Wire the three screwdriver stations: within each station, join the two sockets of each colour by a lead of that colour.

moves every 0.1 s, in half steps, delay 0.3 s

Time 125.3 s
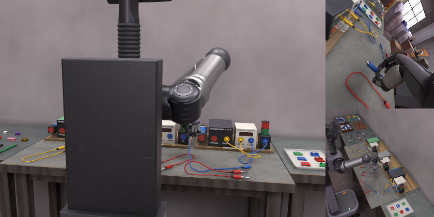C511 R533593587500600499586500449000t514530590i517543592m506538553r492536547e553511546

R447546573501472502500
R475536554
R494524534
R501512520
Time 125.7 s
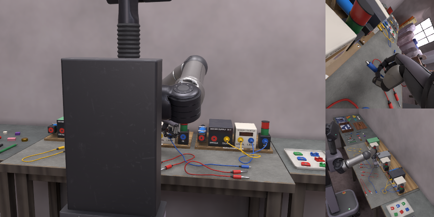C511 R514600601500600498597499477000t514530590i517543592m506538553r492536547e535519556

hold
hold
hold
hold
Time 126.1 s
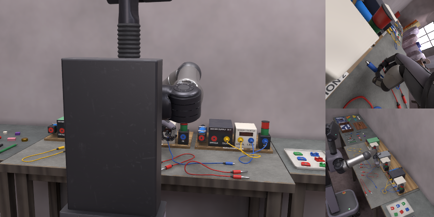C511 R512604607499600499598500481000t514530590i517543592m506538553r492536547e529525559

hold
hold
R502498499
hold
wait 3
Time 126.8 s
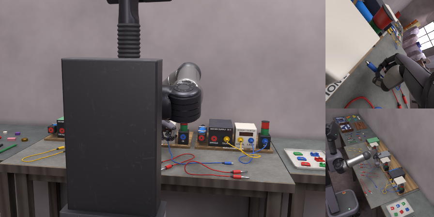C511 R512604607499600499598501481000t514530590i517543592m506538553r492536547e529525559

R498498505499504498500
R499498512497508499500
R500500518497508499500
R501498520
R502498523
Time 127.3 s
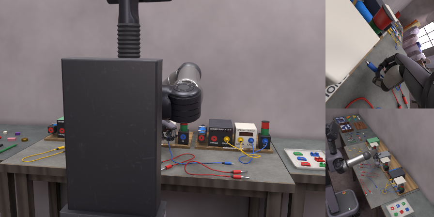C511 R513604607499600499598500480000t514530590i517543592m506538553r492536547e529525559

R503498525
R502498521
hold
hold
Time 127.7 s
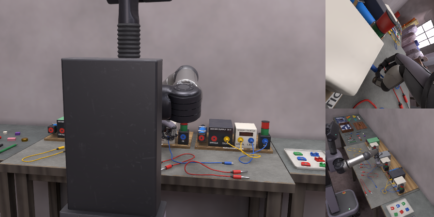C511 R513604611500600498597500477000t514530590i517543592m506538553r492536547e526528560

hold
hold
R498498514t504515492i503485489
R496496520t504516491
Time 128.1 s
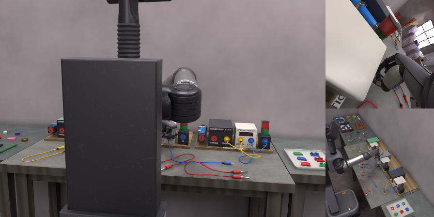C511 R513604613500600497597500477000t513531590i516543592m506538553r492536547e525530560

R495496522i503485488
R498496523i504484488
R498500519
R500498518502500499500
hold
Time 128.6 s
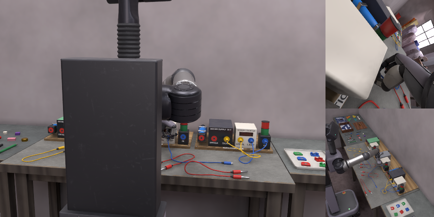C511 R513604614500600498597500477000t512531590i516543592m506538553r492536547e524531560

R499498516
R501500511
R504500503
R504500498
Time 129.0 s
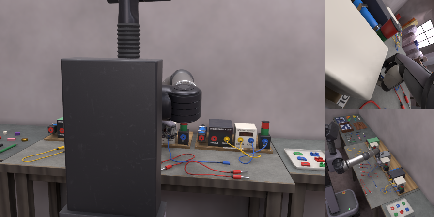C511 R513604614500600497597499476000t512532590i516544592m506538553r492536547e523532561

R503500496
hold
R501500497
hold
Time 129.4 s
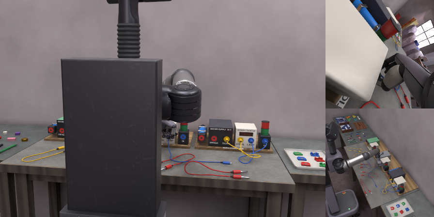C511 R513604614500600498597499477000t512532590i516543592m506538553r492536547e524531561

hold
hold
R499498498
R501494497t503510494i503490492m500500502r500500501
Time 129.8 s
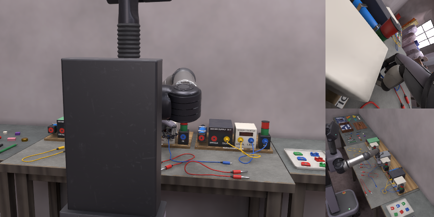C511 R513604614500600498597500477000t513531590i516543592m506538553r492536547e524530560

R503480492500502500500t502500499i500503497m499500504r500499504
R510464484500504500500t501492500i499512499m499498507r500500506
R529448464501512502500t501491501i499514500m500499507r500498507
R550440442502522504500t500492500r500499504
R573442422504536507500t500496500i499504500m500501503r500499503
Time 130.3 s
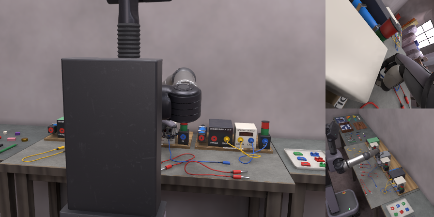C511 R513604614500600498597500477000t514531590i516544592m506537554r492536548e525530560

R590450407504548509500t500499500i499500500
R602460399504556509500
R607470395506562508500
R607476395507566510500
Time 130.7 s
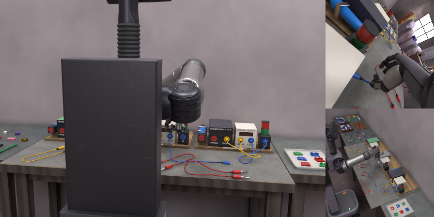C511 R520595606498600499594502467012t514522590i515557592m506536561r492534555e535520557

R607482395509568509500
R607486396509568509500
R608488394510568506500
R608488394509564505500
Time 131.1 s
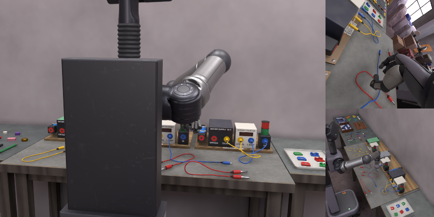C511 R537589590493600505578508438012t514522591i514556592m505537562r492534556e556512545

R605488395508560503500
R596490404508550503500
R584492417505538502500
R564494435503526501500
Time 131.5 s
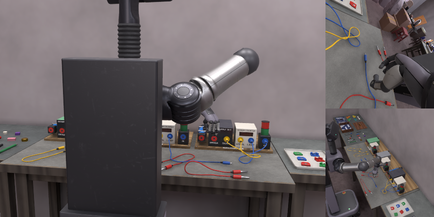C511 R556587573492599514548516414012t514522591i514556592m505537562r492534556e575512526

R548496452502516499500
R530498470
R520498481
hold
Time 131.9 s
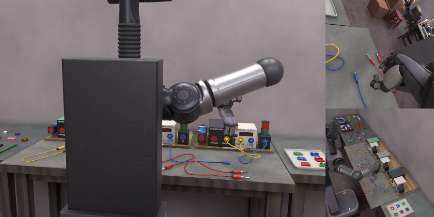C511 R571585559494598520525521406012t514522591i514556592m505537562r492534556e586519505

R505498496
R501498497
hold
hold
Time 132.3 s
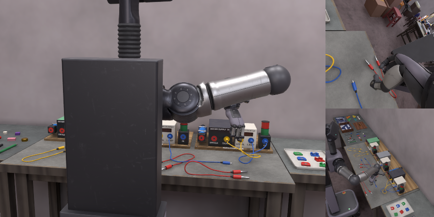C511 R575585555495598521522521405012t514522591i514556592m505537562r492534556e589523499

hold
hold
hold
R496500502
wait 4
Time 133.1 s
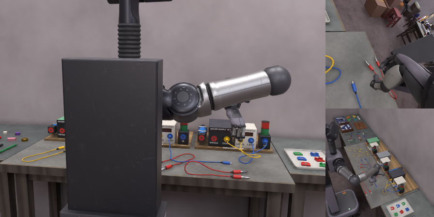C511 R576585555496598520522521405012t514522591i514556592m505537562r492534556e589523499

R480506510500504500500
R462514523500512500500
R439534539500530500500
R424552548500548500500
R430576543500558500500
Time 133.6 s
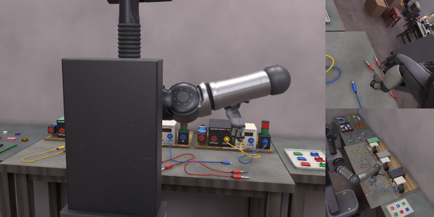C511 R575586555496598520522521405012t514522591i514556592m505537562r492534556e589523499

R447588533500558500500
R469584518500546500500
R484568508501532502500
R493546504501518502500
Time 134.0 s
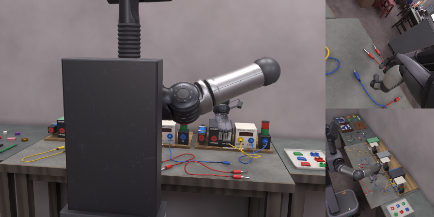C511 R565593562501598520501520402012t514522591i514556592m505537562r492534556e584518512

R496528500
R497514499
R497506499
hold
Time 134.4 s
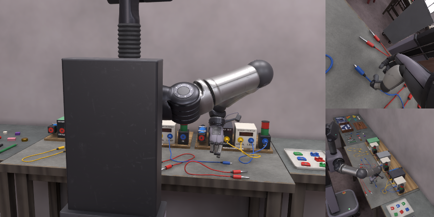C511 R561606564505598519479520404012t514522591i514556592m505537562r492534556e582521520

hold
R500500500
hold
hold
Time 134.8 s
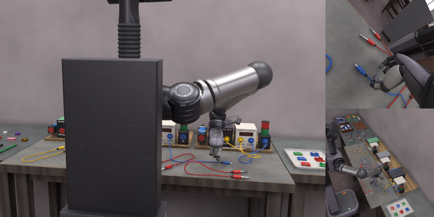C511 R561608564504598520478520404012t514522591i514556592m505537562r492534556e582521520

hold
R506512508487500502500
R515524517475500503500
R519536524468500507500
R517540525470500506500
R510534515480500505500
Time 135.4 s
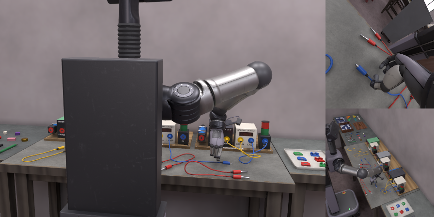C511 R562609565504599517478517404012t514522591i514556592m505537562r492534556e582522521

R504522507
R500510500
hold
hold
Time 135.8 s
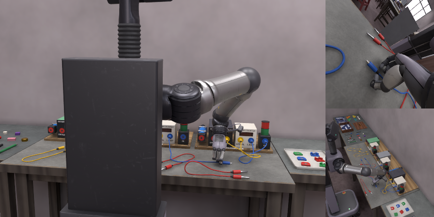C511 R564615568501600501478501402012t514522591i514556592m505537562r492534556e576527532

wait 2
R498498501t500505500i500496501
R498496501
Ri500495501
Ri501495500
Rt500501500i501494500
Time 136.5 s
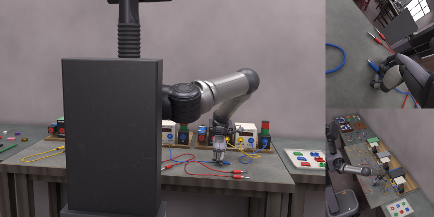C511 R564616568500600500478500402011t514523591i514556591m505537562r492534556e576528533

Rt500501500i501494500
Rt500502500i500494500
Rt500503500i500495499
Rt500504500
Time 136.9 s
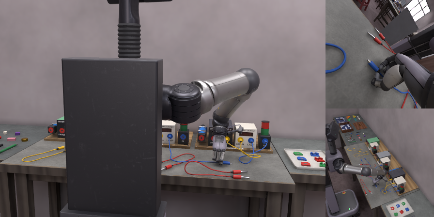C511 R564615568500600500478500402003t514527591i515549592m505537562r492534556e576528533

Rt501502498i501497498r500500499
Rt501506496i502493495m500500498r500500498
Rt501510493i502489492m500500497r500500497
Rt501511494
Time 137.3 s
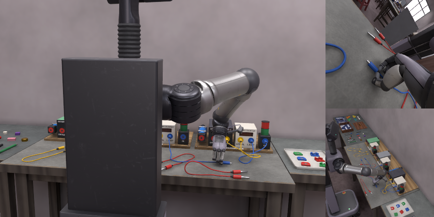C511 R564615568500600500478500402000t514529591i516545592m505537562r492534556e576528533

Rt502511495i501489493m500500497r500500498
Rr500500498
Rm500500497r500500498
Rt502511495r500500498
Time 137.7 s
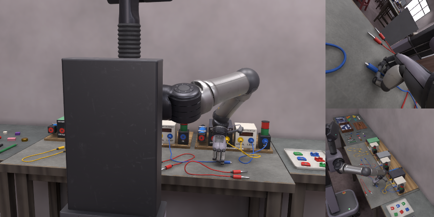C511 R564615568500600500478500402000t514530589i517543591m505537560r492534553e576528533

hold
Rm500500498r500500498
hold
R497490499
R497474499500498500500m500500498r500501498
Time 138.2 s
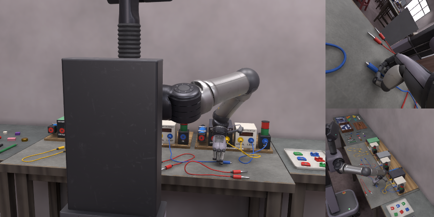C511 R564615568500600500478500402000t514530589i516543591m505537556r492534550e576528533

R492448502500488500500
R486420507499472498500
R466402517499450498500
R441396533499428498500m500501499r499501499
R416412547501410497500
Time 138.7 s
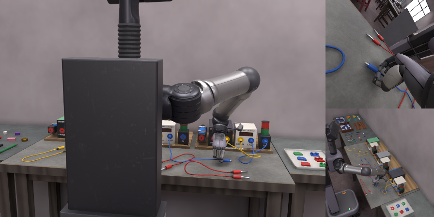C511 R564612568500600500479500402000t514530589i516543591m505537553r492535548e576526532

R396440560501400497500
R386472567500396496500
R384496572500394496500
R388516581501396497500
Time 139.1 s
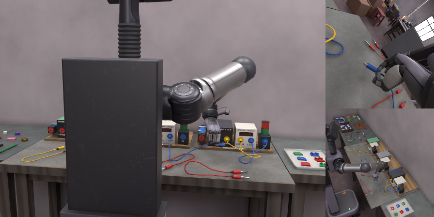C511 R556596573501600501515501401000t514530589i516543591m505538552r491536547e571517535

R398532592502398499500
R419544595502412499500
R445550592503430501500
R471546577503452501500
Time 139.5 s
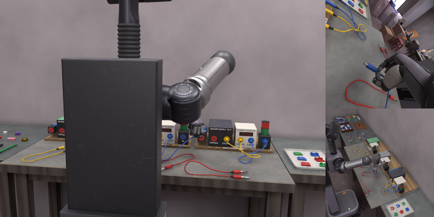C511 R538594585502600502568500427000t514530589i516543591m505538552r491536547e555514547

R489534554503472501500
R499522534
R502512517
hold
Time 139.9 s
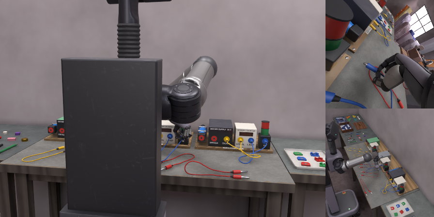C511 R527601600501600503593500463000t514530589i516543591m505538552r491536547e542520555

R499502503
hold
hold
hold
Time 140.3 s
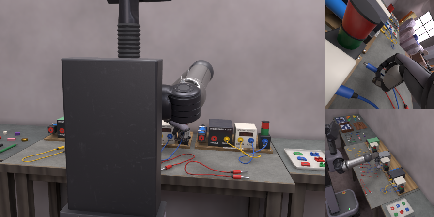C511 R527605604501600504595500469000t514530589i516543591m505538552r491536547e540523556

hold
hold
R500498496
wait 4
R499496503507500496500
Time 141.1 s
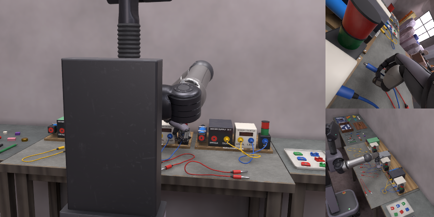C511 R527605604501600504595500468000t514530589i516543591m505538552r491536547e540523556

R498496505515502495500
R499496512521502492500
R498496514519502493500
R501496520
R501498520
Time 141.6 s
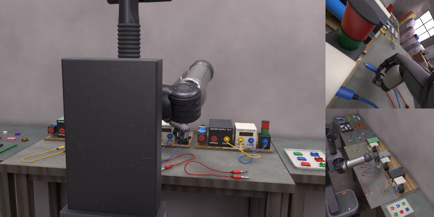C511 R527605605502600507595500468000t514530589i516543591m505538552r491536547e540523556

R502498523
R502498526
R501498520
R500498513502500499500
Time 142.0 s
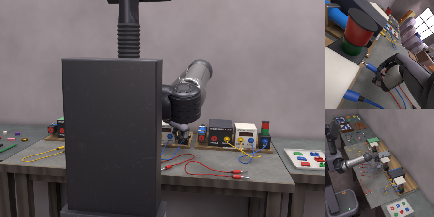C511 R528604608505599515594500467000t514530589i516543591m505538552r491536547e539522556

hold
hold
hold
R497498512t504513493i503487491
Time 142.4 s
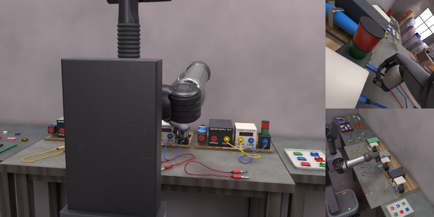C511 R528604611505599515594500467000t513531589i516543591m505538552r491536547e537524557

R495498518t504514493i503486490
R495498522i503485490
R495498522t504514492
R496498520i503485489
R497498517
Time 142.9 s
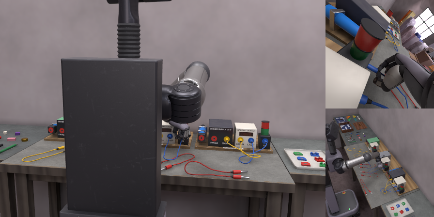C511 R528604612506599516594500467000t512531589i516543591m505538552r491536547e537524558

hold
hold
R500498509
R501498502
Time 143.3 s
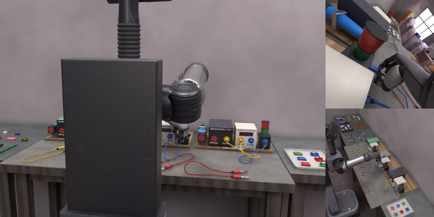C511 R528604613506599515594500467000t511532589i516544592m505538552r491536547e536526558

R504500498
R502500495
hold
hold
R499498498
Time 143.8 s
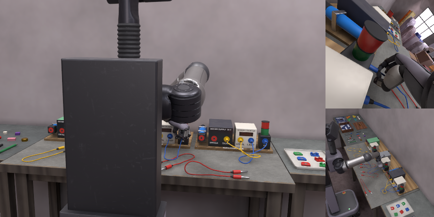C511 R528604612506599516594500467000t512532589i516544592m505538552r491536547e536525558

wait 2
R499496498t504512494i503487490m500500501r500500501
R499492498t503504498i501496496m500499504r501499504
R500480491500502500500t502494502i499508499m500499506r501498507
R506464479500504500500t502491502i499513500m500499508r500500506
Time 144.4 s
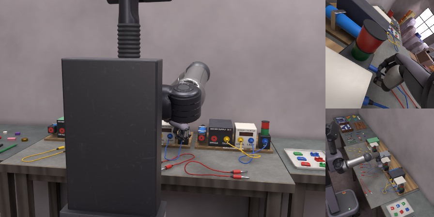C511 R528604612506599516594500467000t512532589i516544592m505538552r491536547e537524558

R518448455498512501500t501491501i498513500m500499506r500500505
R532442429496522502500t500495500i498507501m500500504r500499503
R549448400495534503500i499502500r500499502
R560458382493546504500
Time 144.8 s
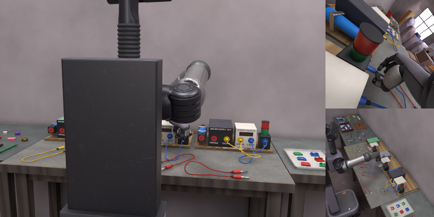C511 R529602611506599516594500466003t514527591i516550591m505537558r492534552e538522557

R569470368493554504500
R572480365491562504500
R573490362492566506500
R574496364490568507500
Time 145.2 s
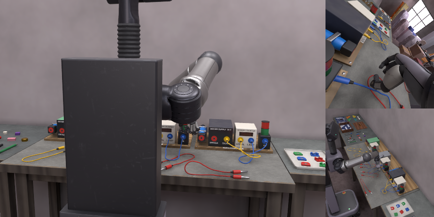C511 R536594597507599513588500452011t514522591i514557592m505537562r492534555e549514550

R574504364493568508500
R574510364493566508500
R574522364493564508500
R569532368495558507500
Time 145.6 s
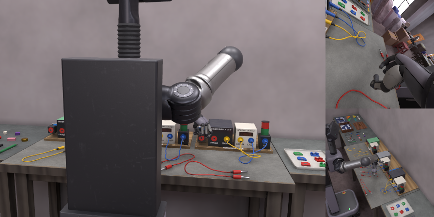C511 R548591575506600507565501424011t514522591i514557592m505537562r492534556e564510537

R560548386496548506500
R547558408498538505500e556564406
R530560439497526504500e535554443
R517554463496516502500
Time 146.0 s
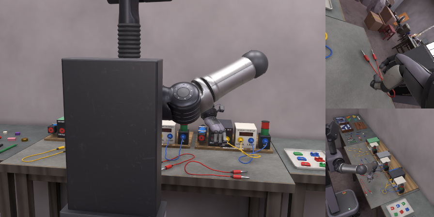C511 R561594553503600502534501406011t514522591i514557592m505537562r492534556e580514519

R506540481498508501500
R501526493
R499514498
R500508500
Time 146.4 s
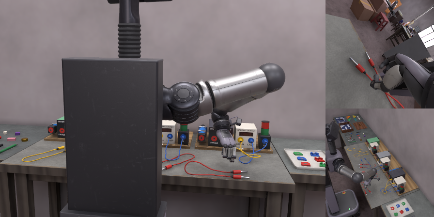C511 R567604540500600500516500401011t514522591i514557592m505537562r492534556e587523507

hold
hold
hold
hold
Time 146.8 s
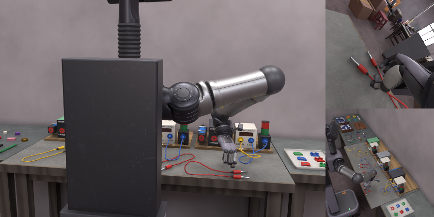C511 R567607539500600500515500401011t514522591i514557592m505537562r492534556e588524507

hold
R503512505
R507524510500498500500
R508536512
R508538512500496500500
R505532506
